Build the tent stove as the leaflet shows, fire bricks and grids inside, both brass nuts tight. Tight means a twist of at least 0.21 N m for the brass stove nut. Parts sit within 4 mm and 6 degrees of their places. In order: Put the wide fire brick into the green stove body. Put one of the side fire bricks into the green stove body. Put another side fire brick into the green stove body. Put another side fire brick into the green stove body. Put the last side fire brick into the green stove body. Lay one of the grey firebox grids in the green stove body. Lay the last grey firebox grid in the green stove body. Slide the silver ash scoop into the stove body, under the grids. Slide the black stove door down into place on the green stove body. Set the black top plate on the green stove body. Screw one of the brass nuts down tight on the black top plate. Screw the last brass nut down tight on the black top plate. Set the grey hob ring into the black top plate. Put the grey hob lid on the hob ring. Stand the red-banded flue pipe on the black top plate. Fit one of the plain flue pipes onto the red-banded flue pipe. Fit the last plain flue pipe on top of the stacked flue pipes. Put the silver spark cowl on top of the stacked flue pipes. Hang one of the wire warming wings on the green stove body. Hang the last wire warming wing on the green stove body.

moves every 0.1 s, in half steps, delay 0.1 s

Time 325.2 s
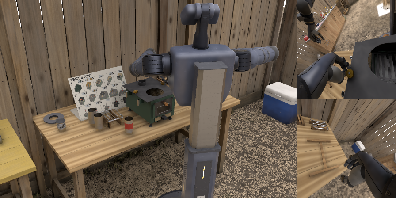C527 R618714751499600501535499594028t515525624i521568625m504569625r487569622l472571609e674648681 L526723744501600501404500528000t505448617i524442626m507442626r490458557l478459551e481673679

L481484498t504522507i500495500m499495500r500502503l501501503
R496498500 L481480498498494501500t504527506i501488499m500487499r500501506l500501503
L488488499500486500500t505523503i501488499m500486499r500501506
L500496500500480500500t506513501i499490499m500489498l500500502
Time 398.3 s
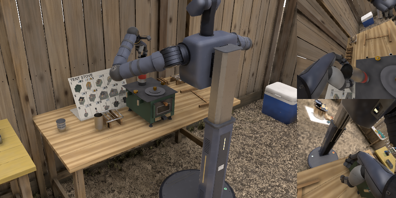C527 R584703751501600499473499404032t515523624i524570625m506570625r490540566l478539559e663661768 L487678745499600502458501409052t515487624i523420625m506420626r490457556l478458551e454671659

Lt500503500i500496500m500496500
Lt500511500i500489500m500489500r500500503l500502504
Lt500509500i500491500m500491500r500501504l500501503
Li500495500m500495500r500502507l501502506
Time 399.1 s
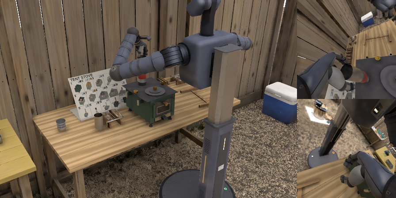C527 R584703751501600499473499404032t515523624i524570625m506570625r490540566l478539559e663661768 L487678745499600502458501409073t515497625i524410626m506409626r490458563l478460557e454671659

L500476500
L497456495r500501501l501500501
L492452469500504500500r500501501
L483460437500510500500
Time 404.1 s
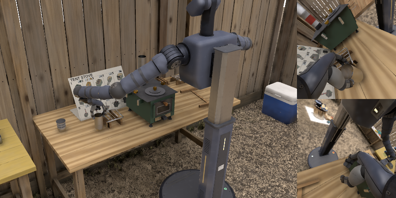C527 R584703751501600499473499404032t515523624i524570625m506570625r490540566l478539559e663661768 L419753678500600500418500442049t515486624i524422625m506422625r490460564l479460558e458682626

L500444500l501499498
L503416501m499521494r500500497l501499498e487464464
L516404506500496500500m499520494l500499498
L543408515500494500500t503462489i498519496r500500497l500500498
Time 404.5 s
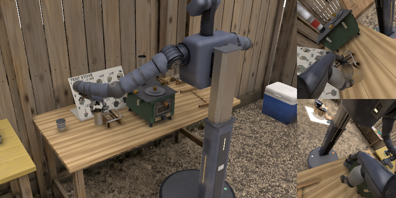C527 R584703751501600499473499404032t515523624i524570625m506570625r490540566l478539559e663661768 L419742679499600500418499442048t515486624i524424625m506423625r490460561l479460555e456678620

L564416523498492501500t503463490i498518496m500519494l500500498
L575422528498492501500t502464491m500518495r499499498l500499498
L582424532500490500500t502465491i498517496
L580426533500490500500t502466491m499517495r500499499l500499499
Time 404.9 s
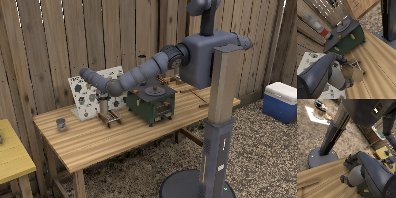C527 R584703751501600499473499404032t515523624i524570625m506570625r490540566l478539559e663661768 L431723683498600498422498438048t515486625i524423625m506423625r490459558l479459552e456670609

L575424533498490501500t503467492i498516497r500499499
L574422534498488501500
L572418535500488500500r500499499l500500499e491474500
L570418535500488500500t502468492r500499499
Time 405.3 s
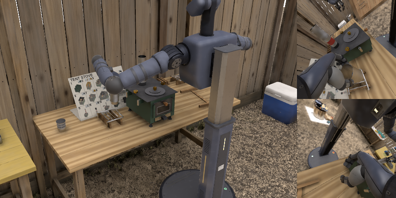C527 R584703751501600499473499404032t515523624i524570625m506570625r490540566l478539559e663661768 L447707690497600497427496432048t515486624i524423625m506423625r490458557l478458551e455664605

L564416536498488501500
L561414540498488501500t502467492
L558414543498488501500
L555412545498488501500
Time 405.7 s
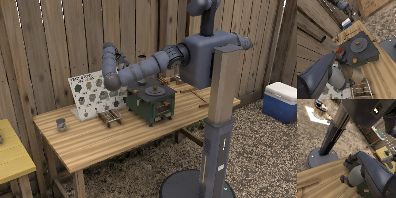C527 R584703751501600499473499404032t515523624i524570625m506570625r490540566l478539559e663661768 L461689698496600496433494426048t515486624i524423625m506423625r490457556l478458551e453663610

L550412549498488501500
L545412554498488501500
L541412558498488501500
L537412560498488501500
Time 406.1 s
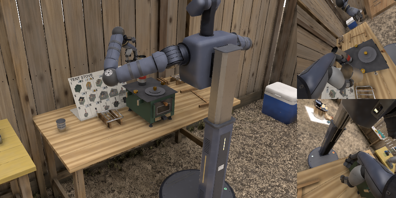C527 R584703751501600499473499404032t515523624i524570625m506570625r490540566l478539559e663661768 L472670709495600494440492420048t515486624i524423625m506423625r490457556l478458551e449663629

L538414562498488501500e494448600
L536414562498488501500e498432589
L535424570498486501500e505424586
L536444585498486501500e513432584
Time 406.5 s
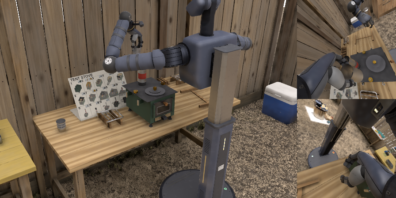C527 R584703751501600499473499404032t515523624i524570625m506570625r490540566l478539559e663661768 L480652722495600491448490415048t515486624i524423625m506423625r490457556l478458551e447653652

L533468593498486501500e523450582
Re500496500 L529486595499488503500
L523506576501492502500
L512524545500494500500
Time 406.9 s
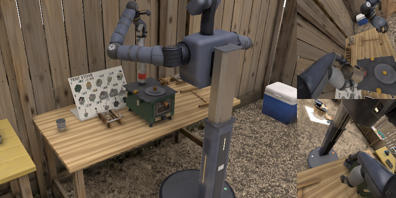C527 R584702751501600499473499404032t515523624i524570625m506570625r490540566l478539559e663660768 L487643742495599489456488411048t515486624i524423625m506423625r490457556l478458551e452642670

L504522518
L501514502
hold
hold
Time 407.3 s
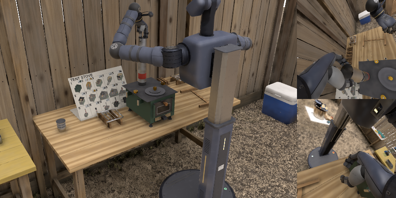C527 R584703751501600499473499404032t515523624i524570625m506570625r490540566l478539559e663661768 L489648748495599488459487410048t515486624i524423625m506423625r490457556l478458551e454643674

hold
hold
L498504501503500501500
L497510499504500503500
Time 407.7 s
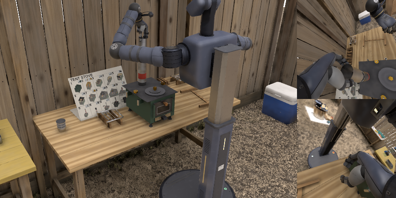C527 R584703751501600499473499404032t515523624i524570625m506570625r490540566l478539559e663661768 L489648748495599489459488410048t515486624i524423625m506423625r490457556l478458551e454644674

L499512498
L500512500
L502510504
L503506505502502499500
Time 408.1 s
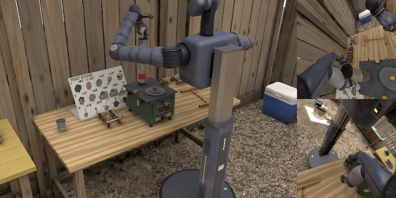C527 R584703751501600499473499404032t515523624i524570625m506570625r490540566l478539559e663661768 L488650748494599490459489410048t515486624i524423625m506423625r490457556l478458551e453645673

L499508498507502497500
L494516487513500494500e485520463
L491522482514500493500t501466491
L491520482514500493500
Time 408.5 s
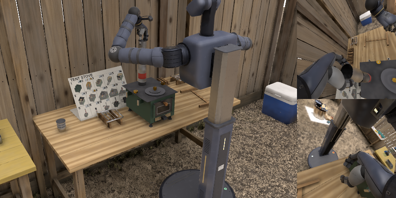C527 R584703751501600499473499404032t515523624i524570625m506570625r490540566l478539559e663661768 L488653748496600495458494409048t515486624i524423625m506423625r490457556l478458551e452648670

L495512489
hold
hold
hold
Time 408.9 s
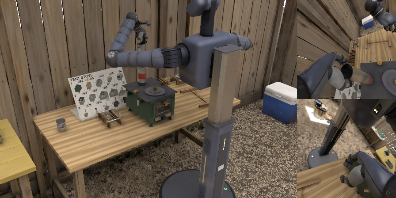C527 R584703751501600499473499404032t515523624i524570625m506570625r490540566l478539559e663661768 L487656745499600502458501409048t514486624i524423625m506423625r490457556l478458551e450652664

hold
Lt501483498i499508499m500509498
Lt501500500i500501500m500501500
Lt500501500i500499500m500499500
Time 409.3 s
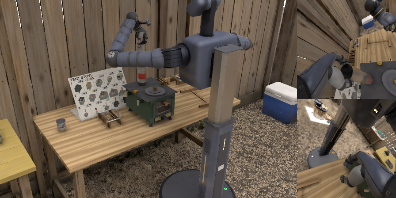C527 R584703751501600499473499404032t515523624i524570625m506570625r490540566l478539559e663661768 L487656746499600501458501409049t514486624i524423625m506422626r490457556l478458551e450652664

Lt500502500i500497500m500497500
Lt500502500i500496500m500496500
Lt500507500i500492500m500493500r500501502l500501501
Lt501507500i500491500m500492500r500503503l501503503
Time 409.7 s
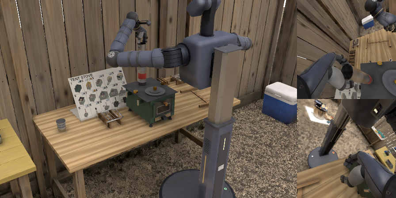C527 R584703751501600499473499404032t515523624i524570625m506570625r490540566l478539559e663661768 L487656746499600501458501409055t514490625i524420626m506419626r490457556l478458551e450652664

Lt501505500i500494500r500502506l500501504
Lt501501500m501497500r500501504l500501503
Lr500500503l501500506
Lt500499500r500500502
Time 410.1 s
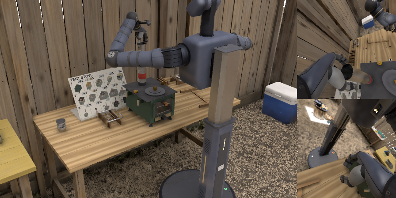C527 R584703751501600499473499404032t515523624i524570625m506570625r490540566l478539559e663661768 L487656746499600501458501409069t515496625i524412626m506412626r490460561l478460554e450652664

Lr500500502
L500488500r500500502l500500501
L502466499r500500502
L485454496500496500500r500500502
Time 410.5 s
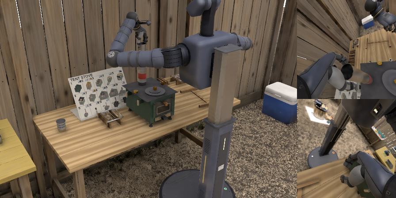C527 R584703751501600499473499404032t515523624i524570625m506570625r490540566l478539559e663661768 L487655746499600501458501409068t515495625i524412626m507411626r490460564l479461559e450652664

L457456489500488500500
L427468481499478498500
L408488473499472498500
L399510468500472500500
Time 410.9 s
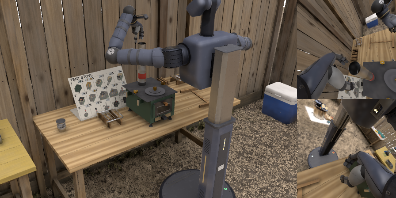C527 R584703751501600499473499404032t515523624i524570625m506570625r490540566l478539559e663661768 L479646744500600501466501406068t515495625i524412626m507411626r490460565l479461559e449647662

L403532464500472500500
L409544461500472500500
L413548457500474500500
L417546455500474500500
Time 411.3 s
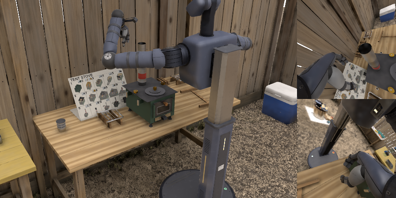C527 R584703751501600499473499404032t515523624i524570625m506570625r490540566l478539559e663661768 L458652736500600501487501401068t515495625i524412626m507411626r490460566l479461559e446650648

L423544455498476501500
L437536461498480501500
L456526472500486500500e501496455
L474516483500492500500e501498475
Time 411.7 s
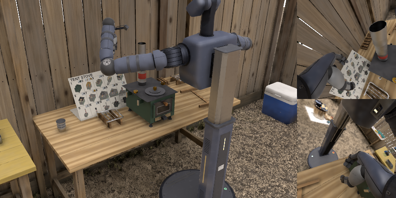C527 R584703751501600499473499404032t515523624i524570625m506570625r490540566l478539559e663661768 L442661726500600500504500400068t515495625i524412626m507411626r490460566l479461559e446653634

L489506492e501500488
hold
hold
hold
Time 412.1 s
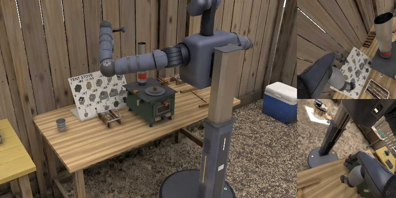C527 R584703751501600499473499404032t515523624i524570625m506570625r490540566l478539559e663660768 L438663724500600500508500400068t515495625i524412626m507411626r490460566l479461559e446652630

hold
L500500500
R500504500 L500504500
R500514500e500516500 L500514500e500514500
R500524500e500528500 L500524500e500526500
R500530500e500536500 L500532500e499534503
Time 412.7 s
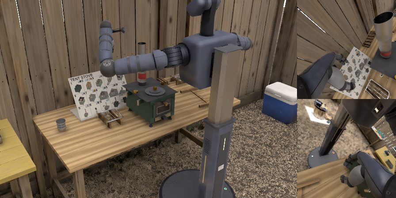C527 R584704751501600499473499404032t515523624i524570625m506570625r490540566l478539559e663662767 L438664724500600500508500400068t515495625i524412626m507411626r490460566l479461559e446653630

R500538500e500538500 L501538502e500538500
R500548500e500544500 L500548500e501544497
R500552500e500546500 L500552500e501546497
R500550500e500546500 L500550500e501546497
